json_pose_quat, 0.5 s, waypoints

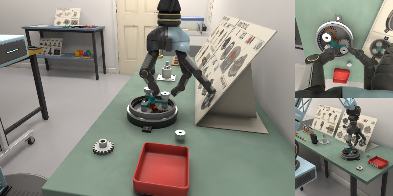R 687 43 92, -1 0 -100, 100 4 -1, 32, tips 0 -28 176, 30 125 157, 0 26 178, -30 125 157. Camera 681 -533 313, -7 91 -40, 100 8 1
{"arm": {"position": [0.687, 0.043, 0.092], "rotation": [0.003, -0.694, -0.720, 0.001], "gripper": 0.032, "thumb": [0.000, -0.028, 0.176], "index": [0.030, 0.125, 0.157], "middle": [0.000, 0.026, 0.178], "ring": [-0.030, 0.125, 0.157]}}

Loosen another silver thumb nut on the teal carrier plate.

{"arm": {"rotation": [0.002, -0.921, -0.389, 0.001], "thumb": [0.000, -0.028, 0.175]}}
